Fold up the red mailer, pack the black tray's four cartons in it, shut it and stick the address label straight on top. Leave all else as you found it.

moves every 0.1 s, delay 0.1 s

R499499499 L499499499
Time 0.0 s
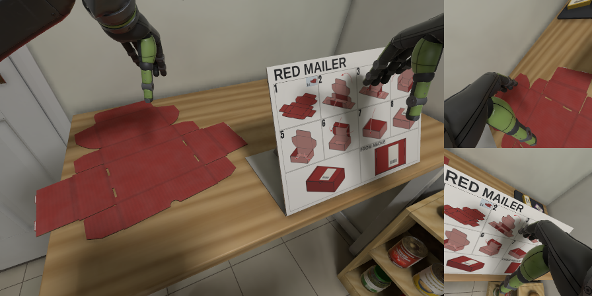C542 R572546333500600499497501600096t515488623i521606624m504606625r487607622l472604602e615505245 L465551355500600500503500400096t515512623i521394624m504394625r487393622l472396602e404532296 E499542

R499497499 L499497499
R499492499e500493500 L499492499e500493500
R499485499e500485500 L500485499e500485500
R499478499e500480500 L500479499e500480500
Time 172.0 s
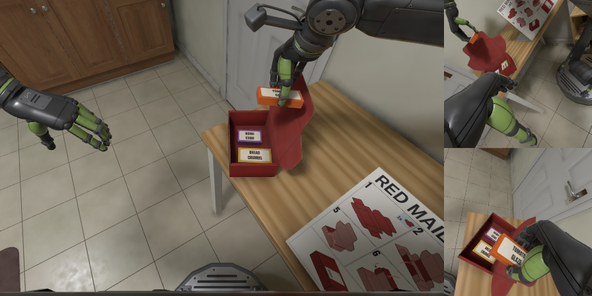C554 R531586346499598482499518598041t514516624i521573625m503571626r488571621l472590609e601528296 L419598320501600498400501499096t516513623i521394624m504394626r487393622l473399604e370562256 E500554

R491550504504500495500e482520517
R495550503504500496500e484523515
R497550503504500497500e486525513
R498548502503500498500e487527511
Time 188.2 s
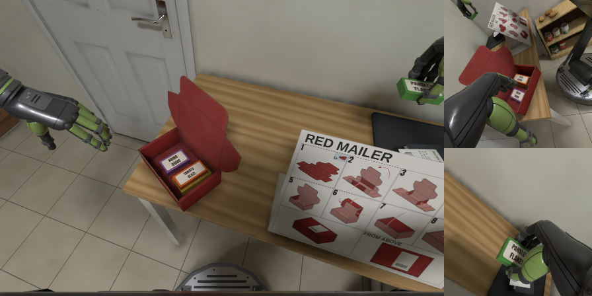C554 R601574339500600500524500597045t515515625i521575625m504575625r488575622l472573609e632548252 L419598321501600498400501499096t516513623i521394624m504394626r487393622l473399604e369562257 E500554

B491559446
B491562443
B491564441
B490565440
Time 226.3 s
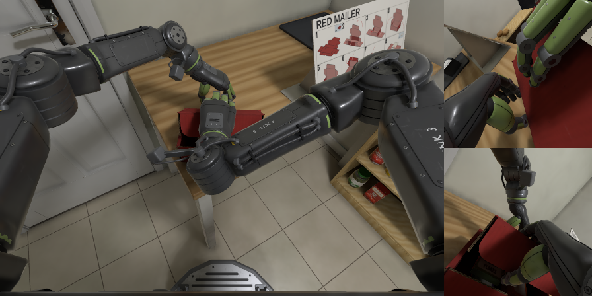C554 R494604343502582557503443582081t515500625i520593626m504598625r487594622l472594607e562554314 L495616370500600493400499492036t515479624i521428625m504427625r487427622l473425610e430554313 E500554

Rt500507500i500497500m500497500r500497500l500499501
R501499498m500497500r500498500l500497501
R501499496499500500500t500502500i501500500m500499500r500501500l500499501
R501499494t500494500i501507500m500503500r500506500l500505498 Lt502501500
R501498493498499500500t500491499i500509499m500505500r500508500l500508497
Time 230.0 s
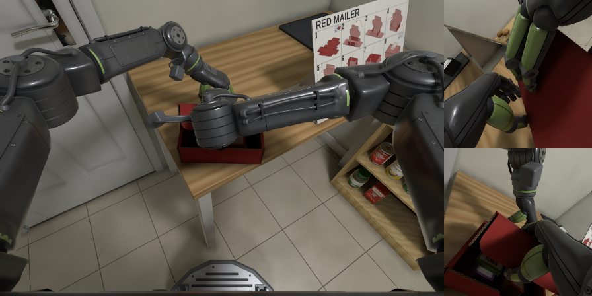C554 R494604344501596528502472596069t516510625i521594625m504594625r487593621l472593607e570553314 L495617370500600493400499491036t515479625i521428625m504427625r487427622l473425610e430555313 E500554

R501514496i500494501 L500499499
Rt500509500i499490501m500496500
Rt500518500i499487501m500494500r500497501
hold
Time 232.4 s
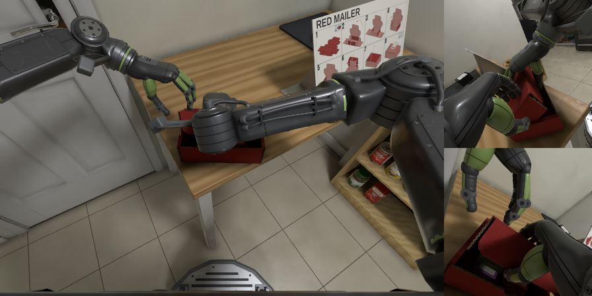C554 R495606344501596529502471596071t515508625i521595626m504595625r487593621l472593607e570555314 L472597349530593479405528488046t515484624i521422625m504422625r487422622l473420610e395554297 E500554

Rt501514499i500488501m500496500 L501505498i500501500
Rt501516499 L501505498
Rr500497501 L501504498
Rt500509500i500491501
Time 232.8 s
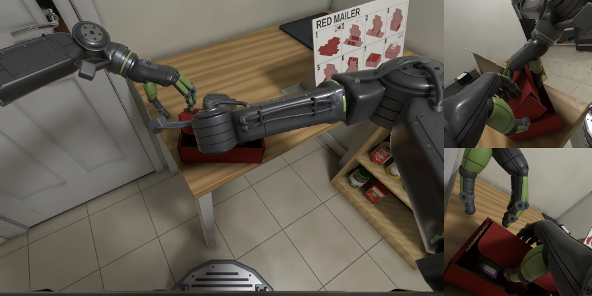C554 R495607344501596528502472596067t516511625i521593626m504594625r488592621l472593607e570555314 L472599348531593479405529488047t515484624i521421625m504422625r487422622l473420610e394555296 E500554

Rt500506499i500489500m500492500l500497502 L501500499
Rt499499499i500493500m500495500l500492502
Rt499499499i500495500
Rt499499500i500497500m500499500
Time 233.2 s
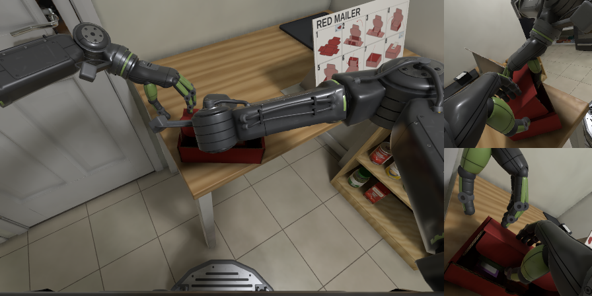C554 R495607344501596526502474596062t516512625i521588626m504589625r488589622l472587609e570556313 L472599348530593479405528488046t515484624i521422625m504422625r487422622l473420610e394555296 E500554

Rt499500500
Rt499500500i500498500m500500501 L502498499
Rr500501500
Rt500501500i500498500m500499500
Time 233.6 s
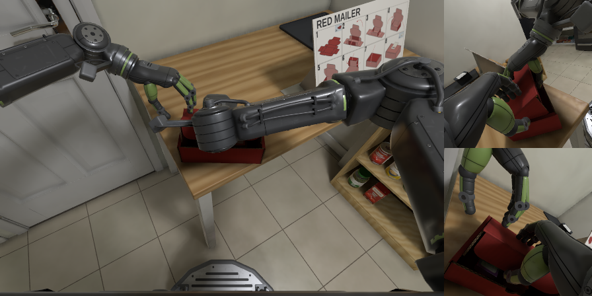C554 R495607343501597526502474597067t515507625i521589625m504590625r488589622l472585609e570556313 L472599348530593479405528488046t515484624i521422625m504422625r487422622l473420610e394555296 E500554

Rt500501500 L501499499
Ri500498500
Rr500501500
Rt500502500
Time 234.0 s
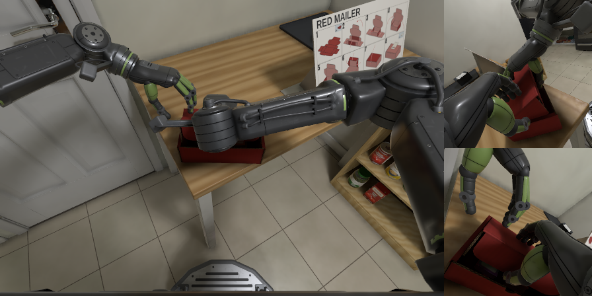C554 R495607343501597525502475597070t516505624i521590625m504590625r488590622l472585609e570556313 L472599348530593479405528488046t515484624i521422625m504422625r487422622l473420610e394555296 E500554

L501501497
Rr500501500 L501505491501500502500
R501501498 L501509487502501503500
R501500496i500499500 L501509489504500502500
R501498494501500500500t500502500e498497500 L501510491505500501500
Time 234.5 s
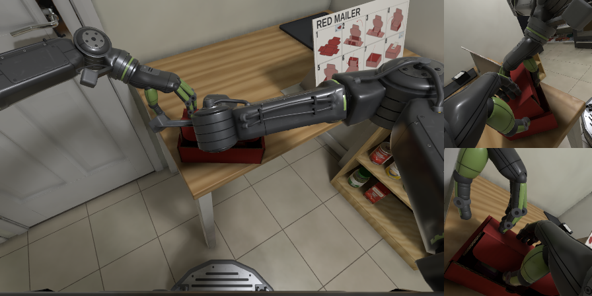C554 R495608343501597525502475597070t516504624i521589625m504590625r488592622l472585609e570556313 L472601345528594480404526489046t515484624i521422625m504422625r487422622l473420610e393555294 E500554

R500494490503500500500t500501500i500501500m500501500e499495501 L501512492505500501500
R501490487503499500500t500499500i500503500m500503500r500502500l500502500e498496500 L501513493506500500500
R502487485t500498500i500504500m500504500r500503500e500494501 L501515493506500500500
R504482487498500500500t500497500i500504500r500502500l500509498 L501513494506500500500
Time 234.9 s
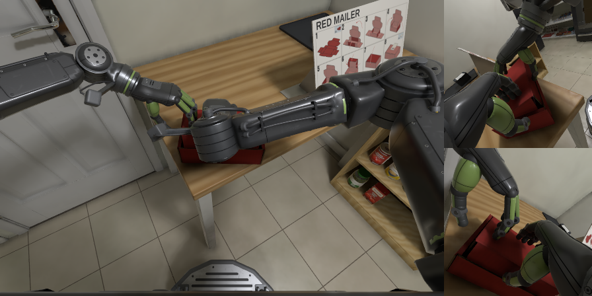C554 R495607339501596528501472596072t516503624i521590625m504590625r488592622l472586609e570556313 L472608342528595487404526490046t515484624i521422625m504422625r487422622l473420610e390557291 E500554

R506482488496500500500i500502500r500500499 L501515494506501501500
R505480492497500501500 L501510497506500500500
R504491495 L501512497504500500500e498502497
L501510498
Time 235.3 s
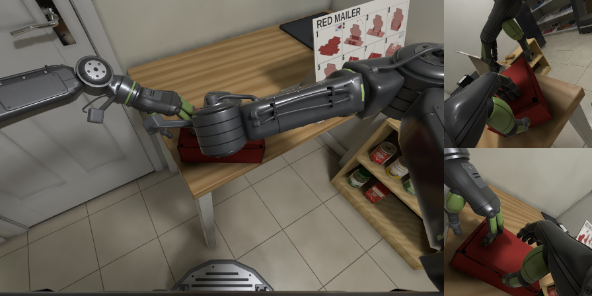C554 R496598335500597524501476597078t516500624i521594625m504593625r488593621l472594607e571550313 L472612341528596496404527493046t515484624i521422625m504422625r487422622l473420610e387559289 E500554

L501506499
L501504499m501500501
hold
L500497500500500501500
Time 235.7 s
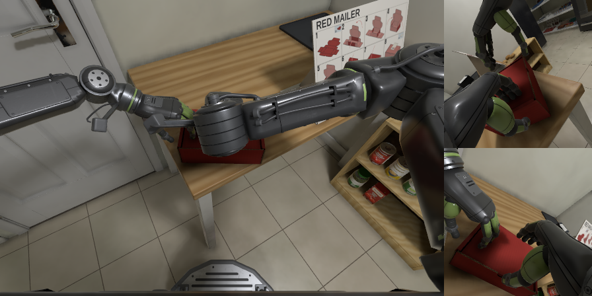C554 R497598335500597524501476597078t516500624i521594625m504593625r488593621l472595607e572550313 L472615341528596498404528494046t515484624i521422625m504422625r487422622l473420610e387560288 E500554

L499487502500500502500
L499477504500500503500
L498472505500500503500
L498476503
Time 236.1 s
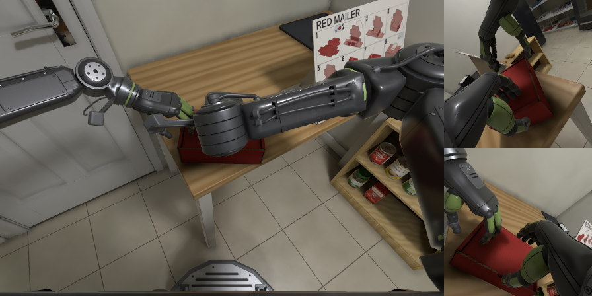C554 R497598335500597524501476597078t516500624i521594625m504593625r488593621l472595607e572550313 L471611342526597498404526494046t515484624i521422625m504422626r487422622l473420610e387558289 E500554

L500487501500500501500
R500499499 L501496500
hold
L501499499
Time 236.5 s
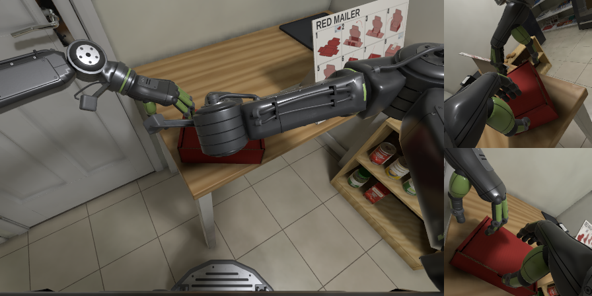C554 R496598335500597524501476597078t516500624i521594625m504593625r488593621l472595607e571550313 L470605343524597498403524494046t515484624i521422625m504422626r487422622l473420610e388555289 E500554

hold
hold
R502499499
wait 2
R514497499499496500500t499502500i500498500m500498500r500498500l501499501 L500495501507497503500m500501500r500501500l500501500
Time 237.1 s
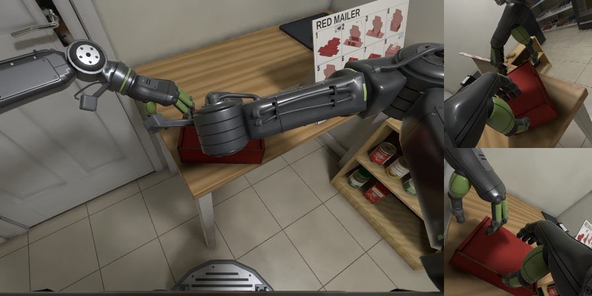C554 R497598335500597524501476597078t516500624i521594625m504593625r488593621l472595607e572550313 L470605343524597498403524494046t515484624i521422625m504422626r487422622l473420610e388555289 E500554

R526495498497493500500t500506500i500497500r500496500l501497501 L500491503514493505500t500496500i500503500m500502499r500502500e491486491
R531493497496492501500t500504500i500496500m500496500 L500489504516490504500t500500501i500501500m500501500e490484488
R531493497496491501500t500507500i500496500m500498500r500496500l500497501 L500489505516490502500t500495500i500503500m500502500r500502500l500502500
R530495497496491500500t500502500i500496500m500496500l500497501 L498491507515489500500t500500501i500501500m499500500
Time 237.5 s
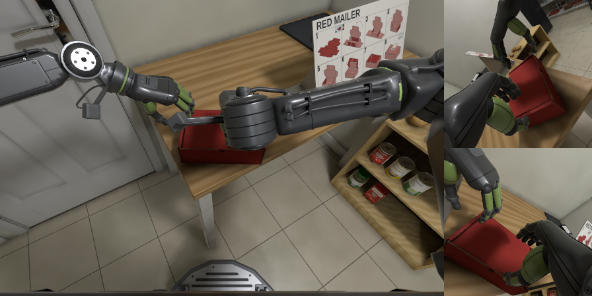C554 R505597334498598520493480598071t515505624i521591625m504591625r488590621l473592608e584549309 L470602345519597516403521489043t515482624i521424625m504424625r487423622l472421610e384551286 E500554

R530495497496491500500t500506500i500497500m500498500r500496500l500496501 L497492508515489497500t500494499i500503499m500502499r500502500l500502500
R529494498496491501500t500502500i500497500m500496500 L496493510514489494500t500501500i500501500m500501500
R530494498496492501500t500506500i500497500m500499500r500496500l500496500 L496493511512488492500t500495499i500502500m500502500r500502500l500502500
R530495498496492501500t500501500i500496500m500496500e535494469 L496495513511489489500t500501500i500501500m500502500
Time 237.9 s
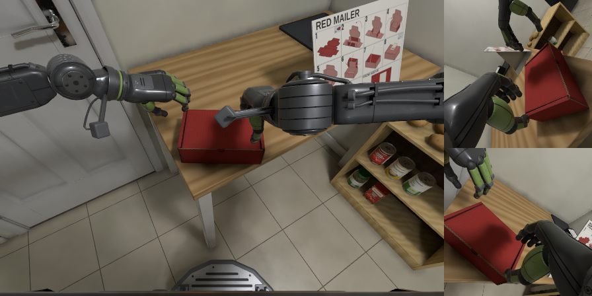C554 R518595333495599514480485597062t515510624i521586625m504587625r488586621l473587609e603549299 L468598350518590540407528478037t515479624i521427625m504425625r487425622l472423610e380548280 E500554

R530494498496491501500t500504500m500499500r500496500l500497500e533495467 L495496515510490487500t500495500i500502500m500501500r500502500l500502500
R529494497496491500500t500511499i500494500m500496500 L494497517508491486500t500501500i500499500
R529494497496492500500t500503500m500495500r500496500l500496500 L494497519507493484500t500496500i500502500m500501500r500502500l500502500
R529495498496492501500m500495500 L492499520506495483500t500501500i500501500m500503500
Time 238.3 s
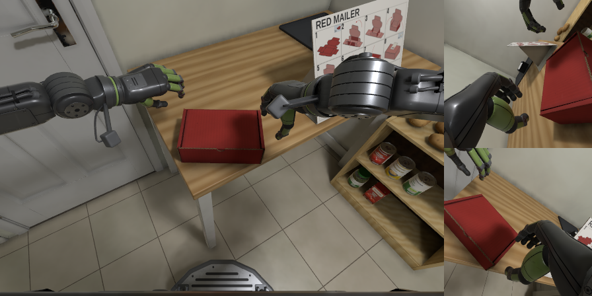C554 R531593332493599507467491594052t515516624i521581625m504584625r488581621l473584609e617547285 L467596358527579555418549470034t515477624i521428625m504427625r487427622l472425610e378554277 E500554

R529495498496491501500t500499500i500497500m500495500r500496500l500496500 L491499521505497482500t500496500i500502500m500501500r500502500l500502500
R529495497497491500500i500499500m500501500 L492499521503498482500t500501500m500502500r500501500
R530494498497491500500t500508500i500496500m500499500r500496500l500496500 L492500521502500482500t500495499i500502500m500501500
R529494498496491500500t500501500i500499500 L493502519500502481500t500501500i500499500m500499500
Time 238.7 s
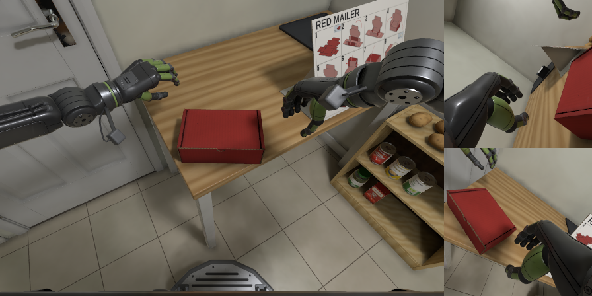C554 R543591331491600500455496589046t515517624i521577625m504579625r488577621l473579609e626547272 L464596367543566562436570470030t515475624i521429625m504429625r488429621l472427610e379560277 E500554

R527495498496492500500t500507499i500495499m500496499 L493503518499503481500i500500501m500501500
R516497498498495500500t500499500i500499500m500496500 L493504518498504482500t500503501
Rt500504500i500498500m500499500 L494504515497504484500i500501500
R500499499t500512498i500494499m500498500 L496502508498502490500
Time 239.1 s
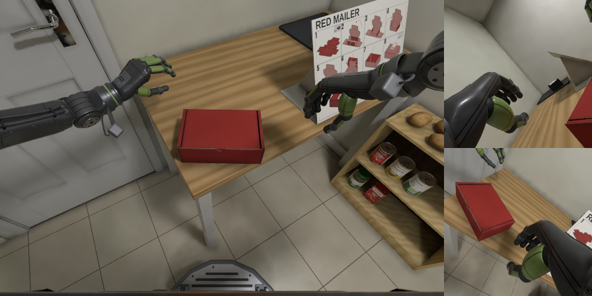C554 R554589331491599495446500584037t515522624i521573625m504576625r488575621l473576609e629548263 L461597375562552559456585471031t515476624i521429626m504430625r488429621l472428610e384562285 E500554

Rt500498500i501500500m500498500 L499500502
R500499498500500500500 L500498499500500499500
Ri500504501
R500499499
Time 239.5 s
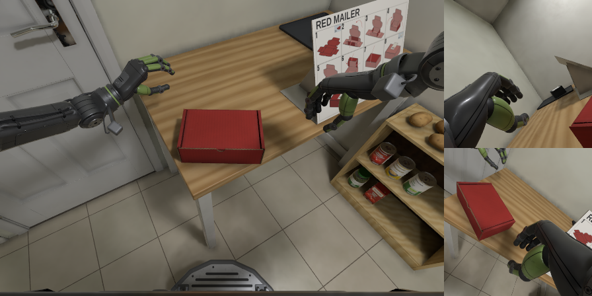C554 R554589330491599494446500584035t515523624i521572625m504574625r488575621l473576609e629548263 L461597377568547556464588470031t515476625i521430625m504430625r488429621l472428610e386564287 E500554

hold
hold
R499499499 L499499500
R499499499 L499500500
hold
